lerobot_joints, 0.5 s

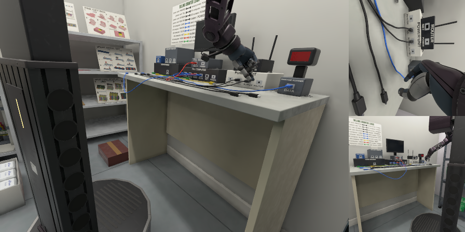R joints -32 68 -10 107 -11 -55 53, 320 -499 908, -5 -64 -77, 100 -9 1, 10, tips 13 23 104, 13 55 105, 5 36 62, -8 34 55, -18 33 50. Torso joints 813. Base. Camera -286 -587 939, 80 51 -31, 55 -83 6
{"j1.pos": -32.0, "j2.pos": 68.0, "j3.pos": -10.1, "j4.pos": 106.9, "j5.pos": -10.5, "j6.pos": -55.4, "j7.pos": 53.2, "grip.pos": 12, "thumb_x.pos": 13.2, "thumb_y.pos": 23.1, "thumb_z.pos": 104.0, "index_x.pos": 12.9, "index_y.pos": 55.3, "index_z.pos": 105.1, "middle_x.pos": 5.2, "middle_y.pos": 36.3, "middle_z.pos": 62.0, "ring_x.pos": -8.3, "ring_y.pos": 33.9, "ring_z.pos": 55.4, "little_x.pos": -18.1, "little_y.pos": 32.6, "little_z.pos": 50.2, "t1.pos": 813.3, "forward.pos": 0.0, "left.pos": 0.0, "turn_left.pos": 0.0}

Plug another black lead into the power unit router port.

{"j1.pos": -27.5, "j2.pos": 60.4, "j3.pos": -10.8, "j4.pos": 104.4, "j5.pos": -9.5, "j6.pos": -66.9, "j7.pos": 54.1, "grip.pos": 12, "thumb_x.pos": 13.1, "thumb_y.pos": 23.0, "thumb_z.pos": 104.1, "index_x.pos": 12.8, "index_y.pos": 54.3, "index_z.pos": 105.1, "middle_x.pos": 5.6, "middle_y.pos": 36.5, "middle_z.pos": 61.7, "ring_x.pos": -8.3, "ring_y.pos": 33.9, "ring_z.pos": 54.9, "little_x.pos": -18.0, "little_y.pos": 32.6, "little_z.pos": 50.3, "t1.pos": 813.4, "forward.pos": 0.0, "left.pos": 0.0, "turn_left.pos": 0.0}
